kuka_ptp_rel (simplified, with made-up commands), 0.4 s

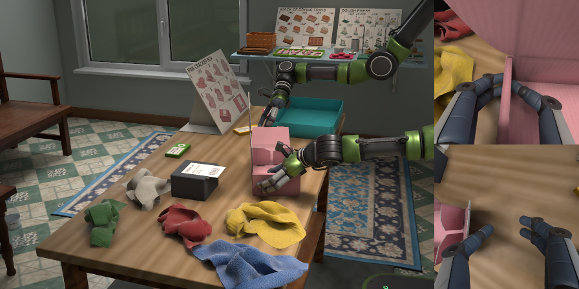R joints 13 24 61 59 -92 52, 619 -195 860, 39 33 -86, 28 -93 -23, 44, tips 0 -31 146, 12 30 146, -12 30 146. L joints -3 -4 83 50 -35 52, 576 179 815, 78 20 -59, 20 -98 -6, 3, tips 0 12 142, 12 -9 143, -12 -8 143. Torso joints 668. Base. Camera 409 1473 1466, 21 -91 -37, -98 -22 -2

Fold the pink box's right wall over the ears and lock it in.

R: PTP_REL {A1 -5.46, A2 -1.72, A3 -0.15, A4 8.79, A5 1.68, A6 -1.39}
L: PTP_REL {A1 -0.04, A2 0.02, A3 -0.01, A4 -0.06, A5 0.02, A6 0.06}
L: GRIP(0.0)
